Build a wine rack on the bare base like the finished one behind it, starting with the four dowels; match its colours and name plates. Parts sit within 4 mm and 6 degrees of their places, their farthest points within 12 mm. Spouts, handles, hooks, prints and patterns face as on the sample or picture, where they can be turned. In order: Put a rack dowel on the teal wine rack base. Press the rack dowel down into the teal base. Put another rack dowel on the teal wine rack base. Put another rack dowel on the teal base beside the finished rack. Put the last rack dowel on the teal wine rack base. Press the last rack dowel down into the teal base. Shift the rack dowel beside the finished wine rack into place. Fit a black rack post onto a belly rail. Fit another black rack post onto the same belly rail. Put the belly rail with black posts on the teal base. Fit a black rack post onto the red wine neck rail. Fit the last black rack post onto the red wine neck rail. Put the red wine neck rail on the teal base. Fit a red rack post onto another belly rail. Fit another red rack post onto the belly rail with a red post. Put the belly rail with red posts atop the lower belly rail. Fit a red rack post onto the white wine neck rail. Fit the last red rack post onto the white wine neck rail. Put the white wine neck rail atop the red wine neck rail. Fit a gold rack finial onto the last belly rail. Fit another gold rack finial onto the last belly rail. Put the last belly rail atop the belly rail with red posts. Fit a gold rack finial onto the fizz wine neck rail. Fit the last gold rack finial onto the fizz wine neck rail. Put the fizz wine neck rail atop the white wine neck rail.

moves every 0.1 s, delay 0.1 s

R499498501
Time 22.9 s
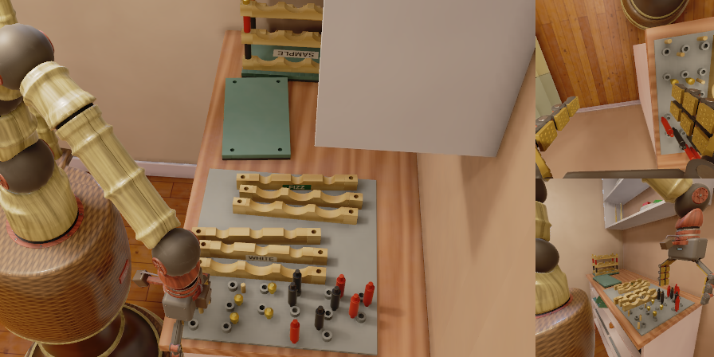C551 R460818409500600500521500598132e395688467

B500504500
B499514500
B498527500
B498540500
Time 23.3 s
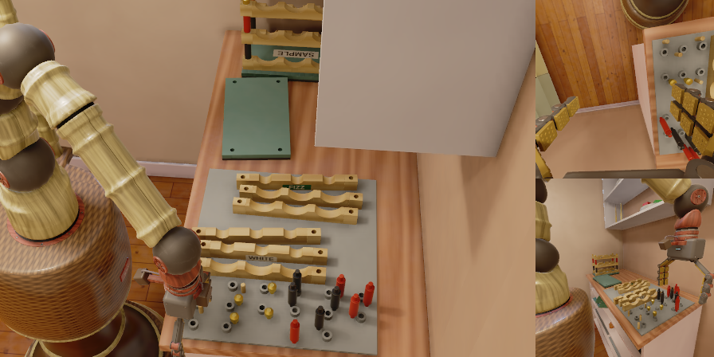C551 R460818412499600501521499598132e396688469

B497550500
B497557500
B497559500
B497558500
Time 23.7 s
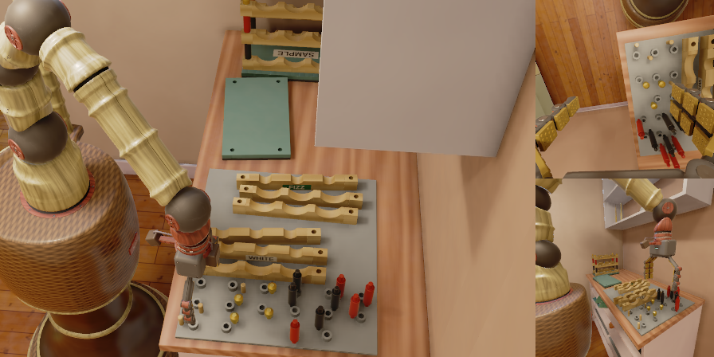C551 R464817435499600500521500598132e399688489

B497553500
B497545500
B498533500
B499520500
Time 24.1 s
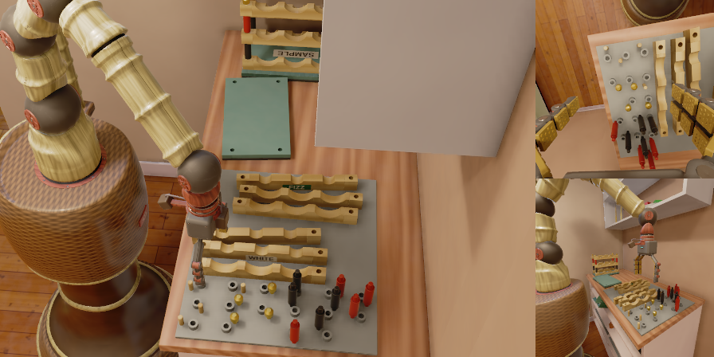C551 R467817456499600500521500598132e402688511

hold
hold
hold
hold
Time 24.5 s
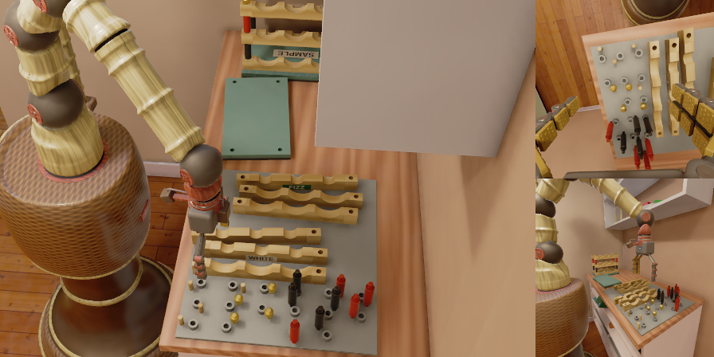C551 R467818458499600501521500598132e403689516

hold
R503504505500494500460
R507511506500488500460
R510518506500484500460
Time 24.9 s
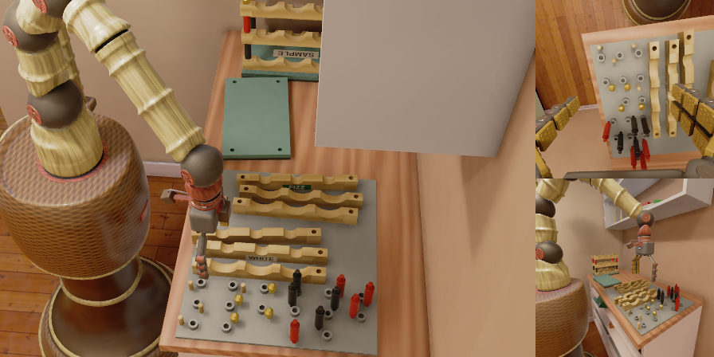C551 R468819459499600501515499599132e404689516

R511521506499482500500
R510523508500481499460
R509523508500481499460
R510522507499481499460
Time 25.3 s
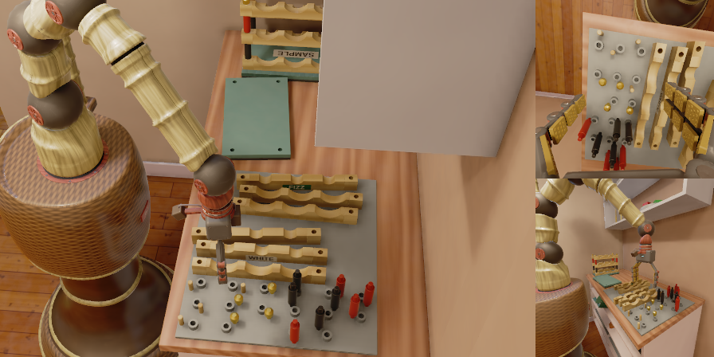C551 R473829462499600501488499599113e410692513

R510523507499481499460
R509523507500481499460
R509523507500481500460
R509523507500482500460
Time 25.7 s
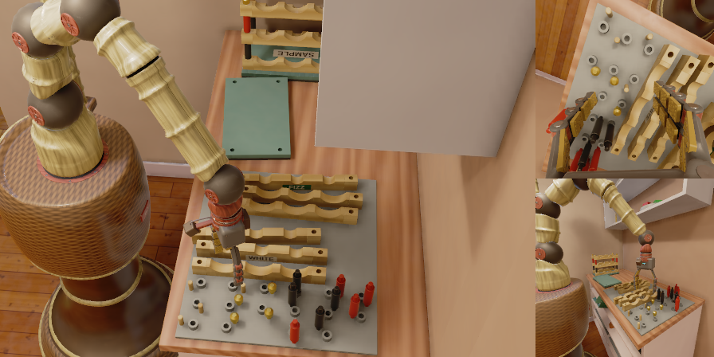C551 R478839464499600500461500592086e416697510

R509523507500482499460
R509523507500481499460
R509523507500481499462
R508520506499484499500
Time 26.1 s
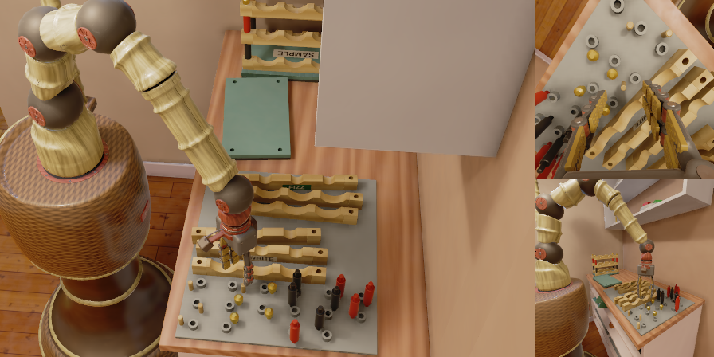C551 R482850467499600500437499578052e423703508

R506516505499487499500
R503508504500492500500
hold
hold
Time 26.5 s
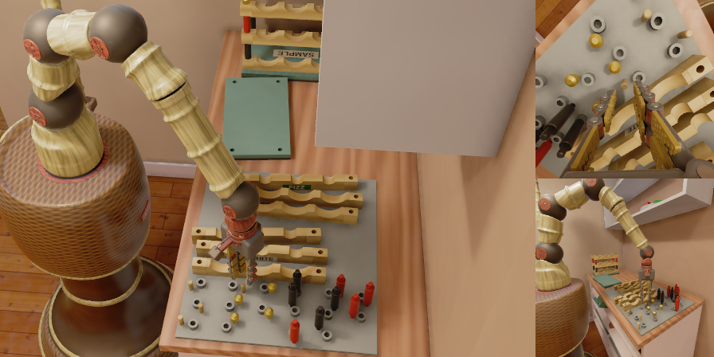C551 R484856468499600500425500566028e427707506

hold
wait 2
R499498501
R499497501
hold
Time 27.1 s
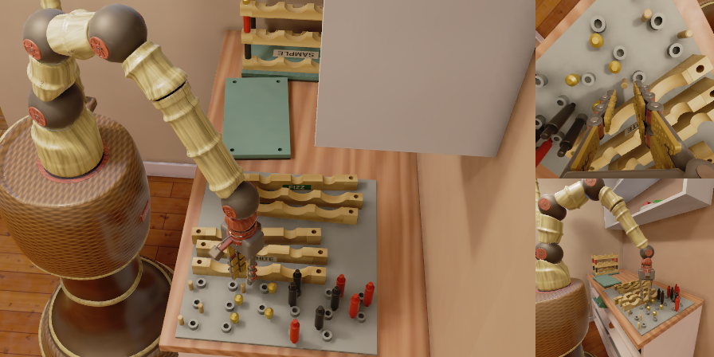C551 R484856468500600500425500567028e427707506

hold
hold
R498504500
R496509498
R496514498
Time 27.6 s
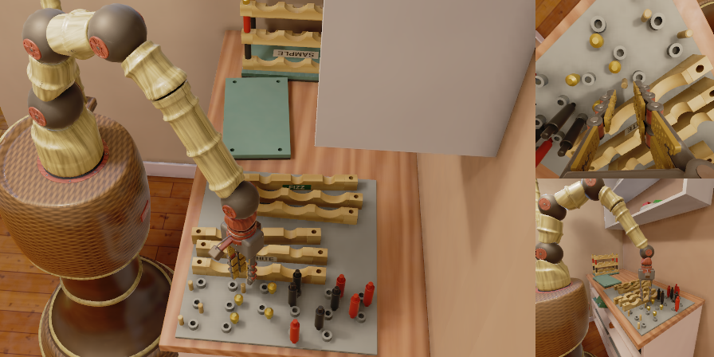C551 R484856468500600500425500567028e427707506

R497516498
R498515499
R499511500
R499505501
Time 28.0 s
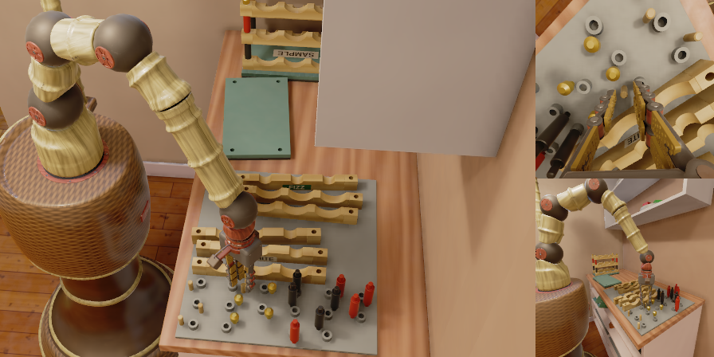C551 R483863467500600500425500567028e430711504

hold
hold
R499498501499500500472
hold
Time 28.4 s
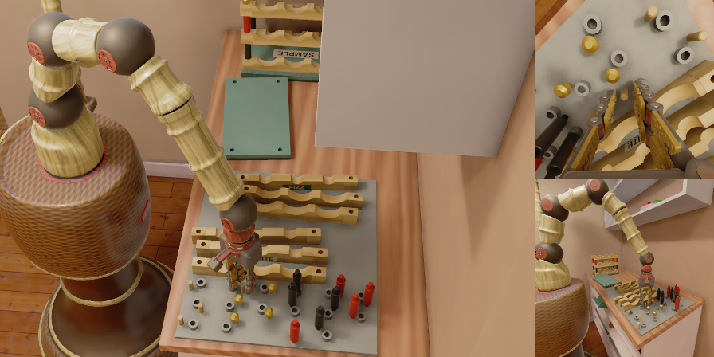C551 R483865467500600500425500567028e431712503

hold
hold
hold
hold
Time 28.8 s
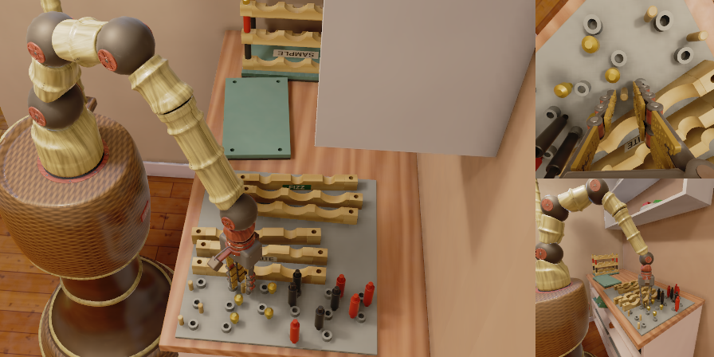C551 R483865467500600499425500567026e431712504

hold
hold
hold
hold
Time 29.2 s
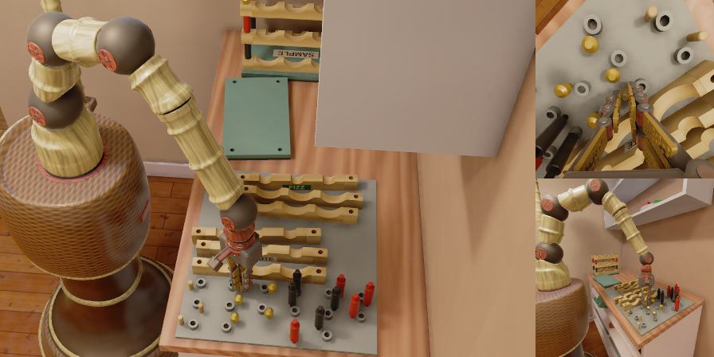C551 R483865467500600499425500567010e431712504

hold
hold
R499491500
R499482501
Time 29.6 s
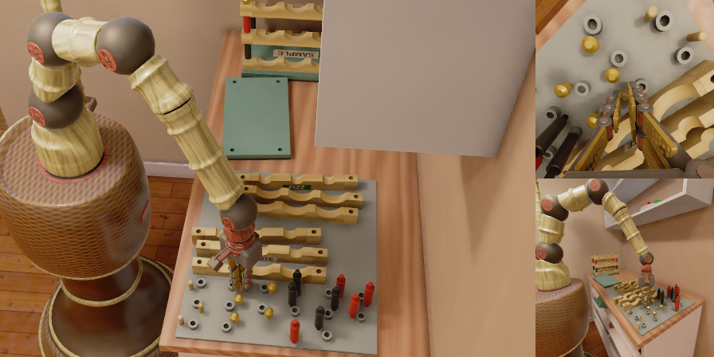C551 R483865467500600499425500567010e431712504

R500476502
R500475507
R503473519
R507471531
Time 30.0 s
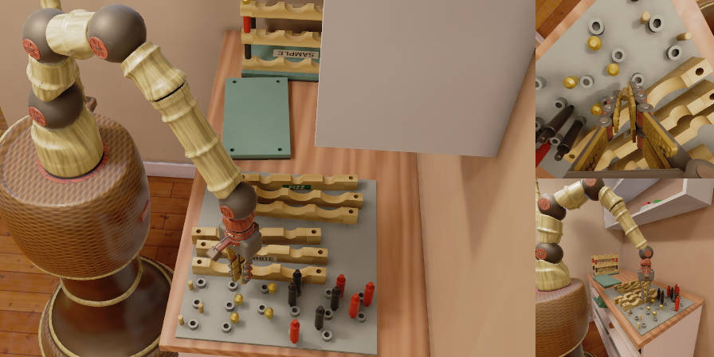C551 R483856469500600499426500567010e427707506

R509475543
R510483550501500500500
R510490552
R511494552
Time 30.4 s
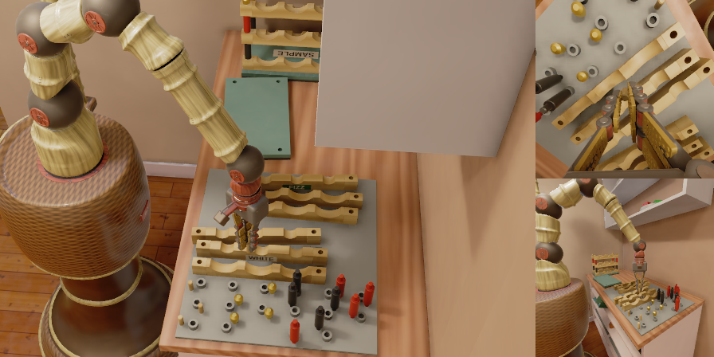C551 R488847487500600498425501567010e424700517

R510498552
R510499553
R511500553
R511500552
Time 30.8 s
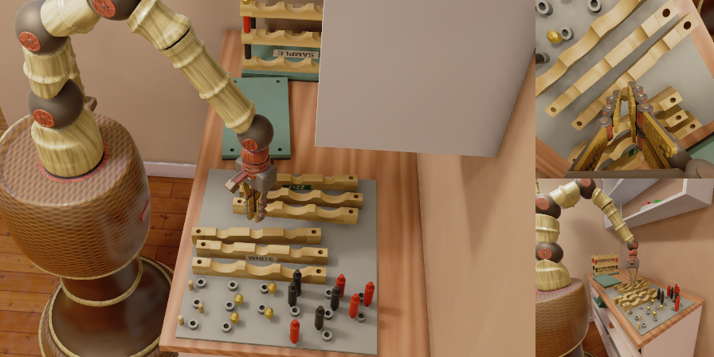C551 R493846509500600498426501567010e425698528

R510501552
R510501552
R511501552
R511500552
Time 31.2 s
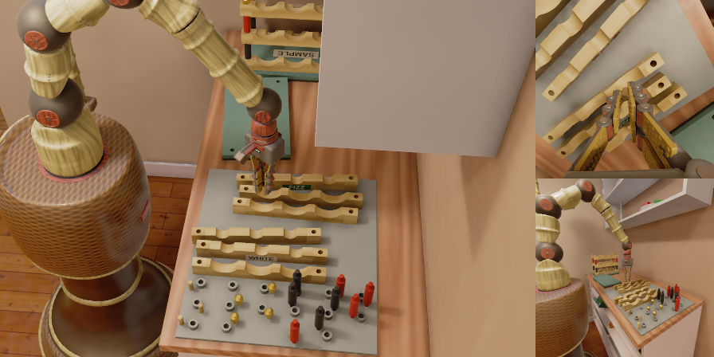C551 R498847532499600498426501567010e428699537

R511500552
R510501552
R511502552
R511503552
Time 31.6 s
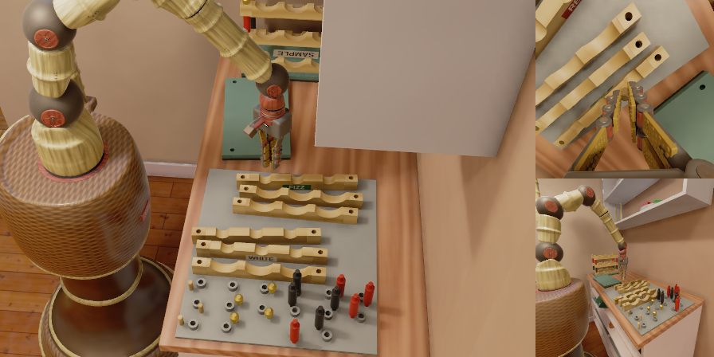C551 R503847554499600498425501567010e431701547

R511505551
R511507550
R510510547
R508514541
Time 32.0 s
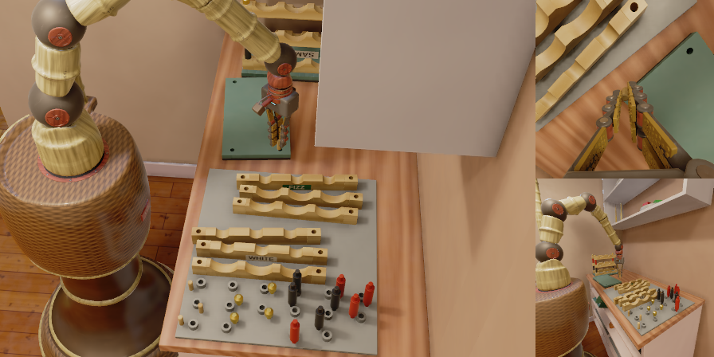C551 R508850576499600498425501567009e436705558

R505516527
R502514513
R501508504
hold
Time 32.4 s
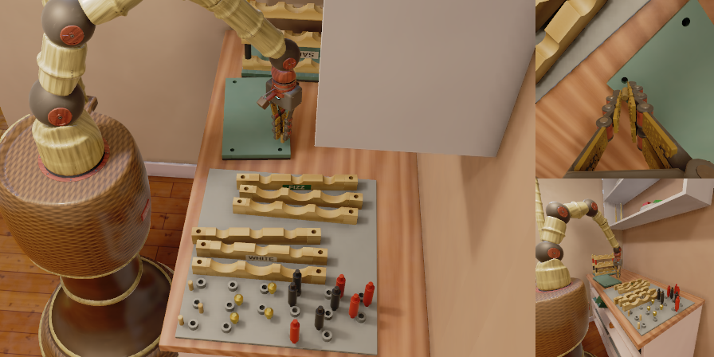C551 R510857586499600499426500567009e441710565

hold
hold
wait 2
R499499498
hold
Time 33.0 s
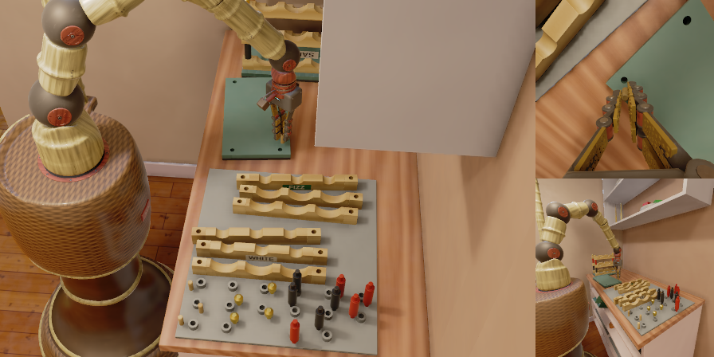C551 R510857586500600499426500567009e441711565

R498498498
hold
hold
R495504495500500499500
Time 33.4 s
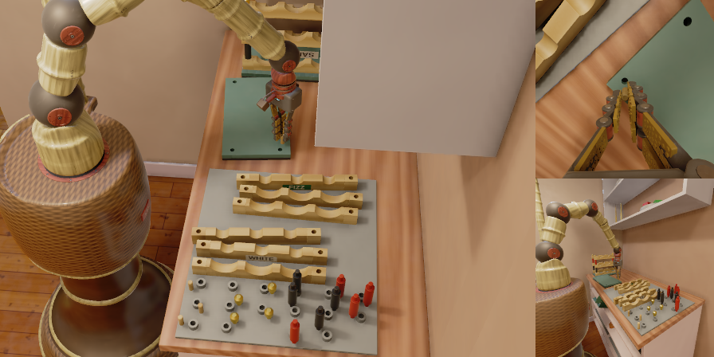C551 R510857586500600499426500567009e441711565

R492508492499500498500
R493508493499500498500
R498503497
R499503499
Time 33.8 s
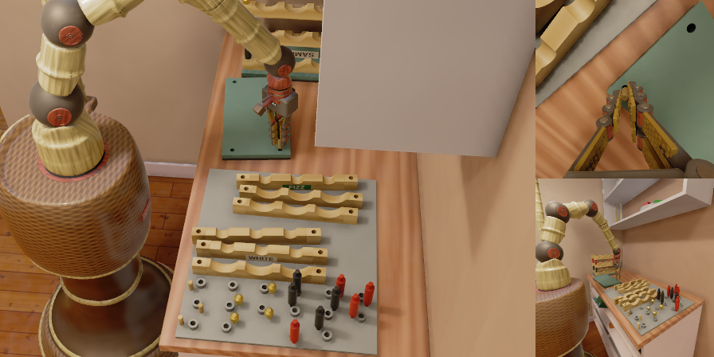C551 R508860584502600498426502567009e441711564

R499503500
R499503500
R499502499
R498504499
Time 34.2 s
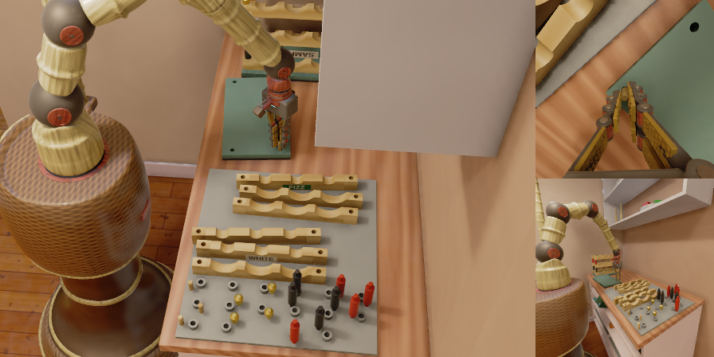C551 R508862584502600498426503567009e442712565

R497508498
R497511498
R497515498
R496519498
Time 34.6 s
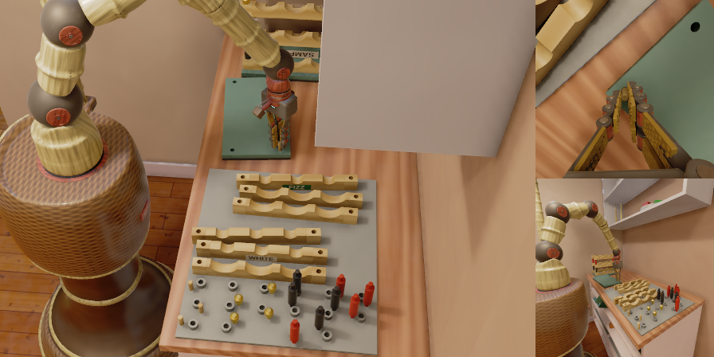C551 R508862584502600498426503567009e442713565

R495520498500500501500
R494519498
hold
hold
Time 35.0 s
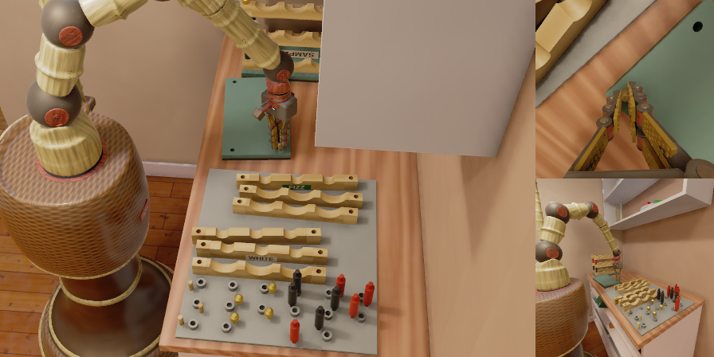C551 R508864583502600498426503567009e443714565

hold
R497507499
R498500499500500500510
R499499500500500500500
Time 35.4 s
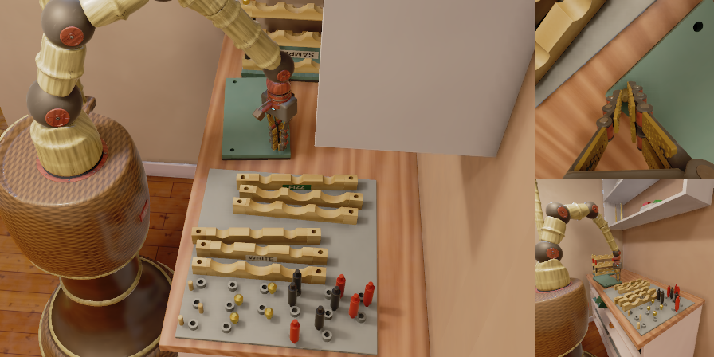C551 R508864583502600498426502567009e443714565

hold
hold
R499498499
R498497499
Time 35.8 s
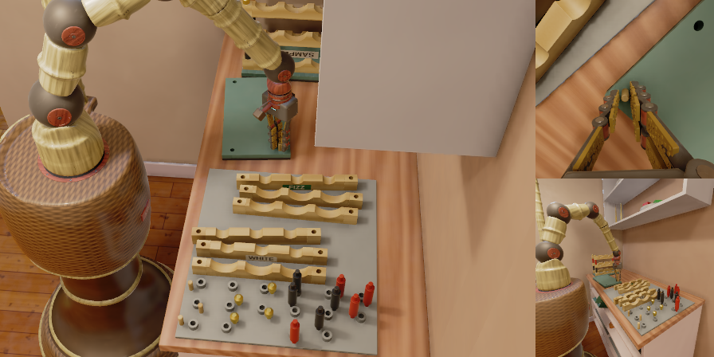C551 R508865584502600498426503567019e443714565

R498495499
R497487500501500501500
R497479501502500502500
R498483500
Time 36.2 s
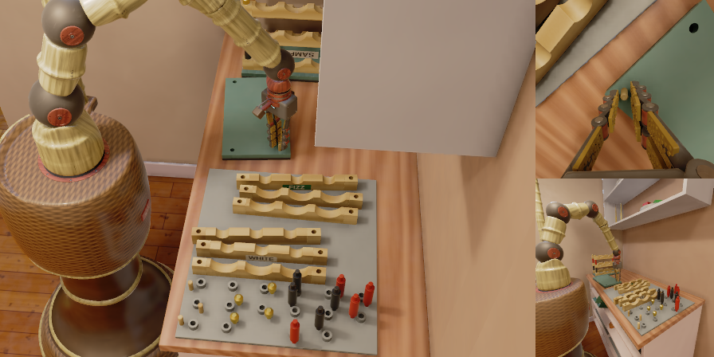C551 R508861584501600499425501567019e442712564

hold
R499499500
R499499500500500500481
hold
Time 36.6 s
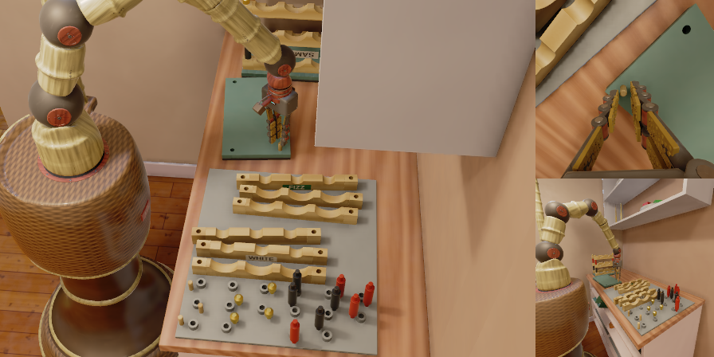C551 R508859584500600500425500567019e440710564

hold
hold
hold
hold
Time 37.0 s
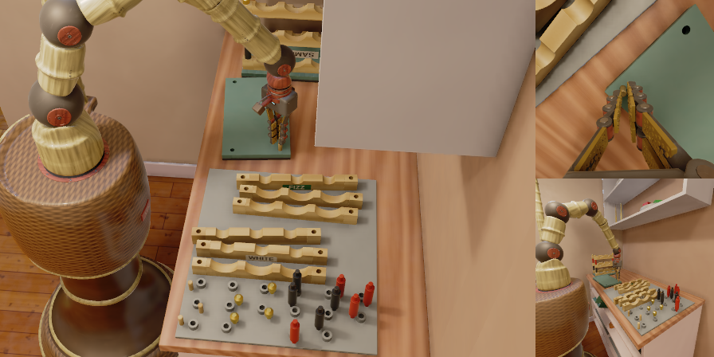C551 R507859584500600500425500567005e440710564

hold
R499501500
R499504500
R498506499
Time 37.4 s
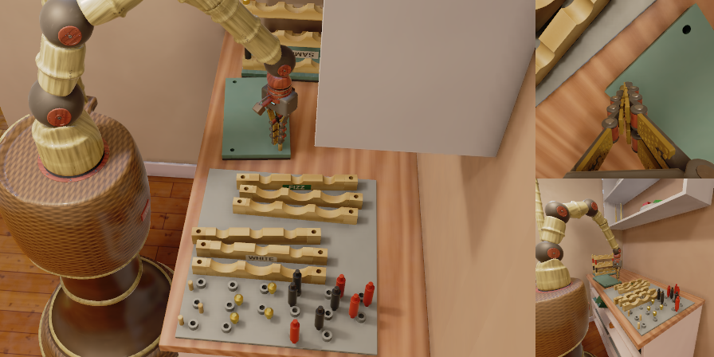C551 R507859584500600500425500567000e441710564

R497507498
R496508498500500501500
R495512498
R495515498
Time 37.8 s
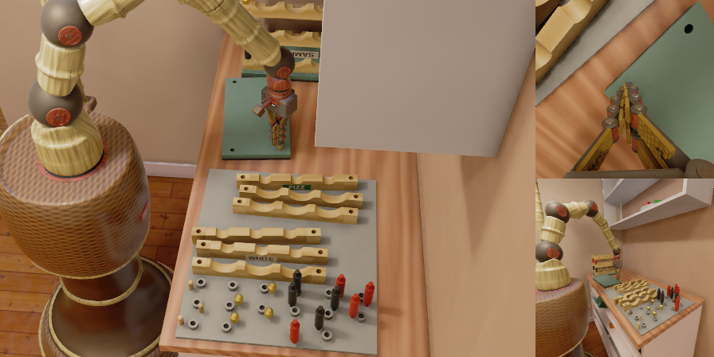C551 R507861584500600500425500567000e442712564

R494519497
R493523497
R492525497499500503500
hold
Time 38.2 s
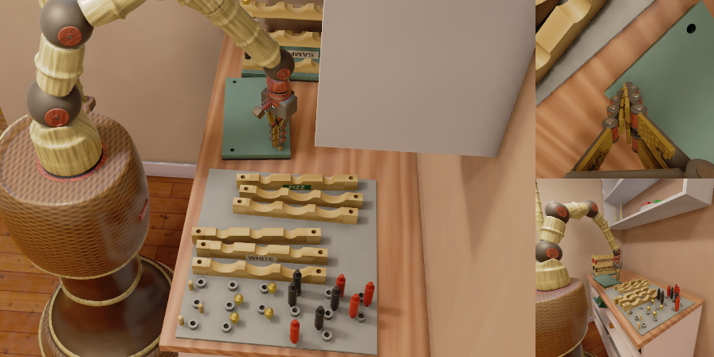C551 R507862584501600500425501567000e443713564

hold
hold
R495510498501500501500
R498500499501500500522
R498492499
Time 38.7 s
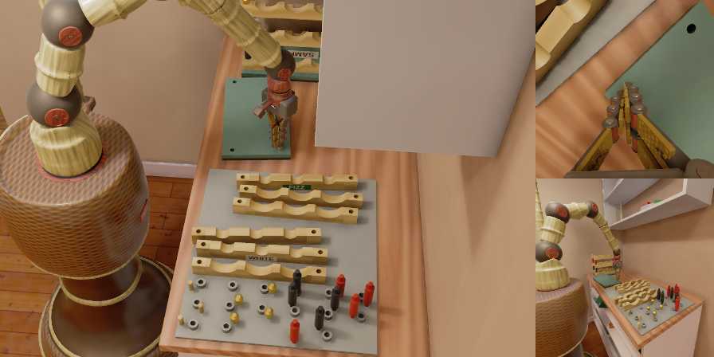C551 R507862584500600499425500567000e443713564

R497485496
R491478485
R484477472
R480481461
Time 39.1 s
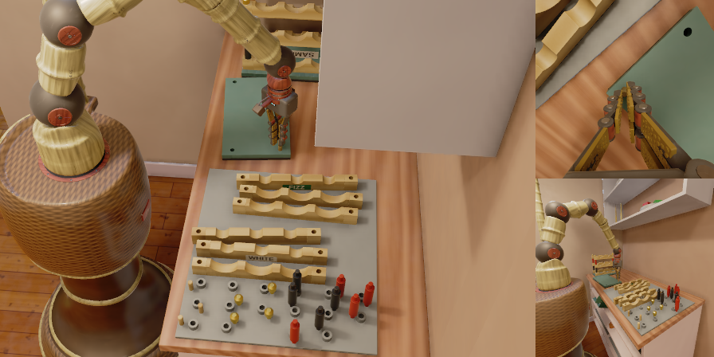C551 R506858582500600500426500567010e439709562

R477488454
R476493451
R475496450499500500500
R476497450
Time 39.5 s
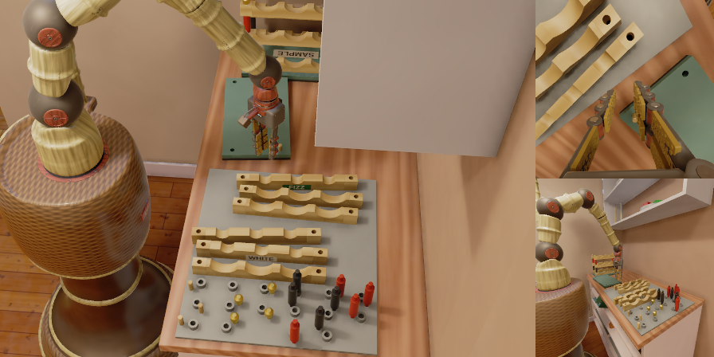C551 R497852563500600501426500567028e431701552

R475499450
R475499449
R475500449
R475499450
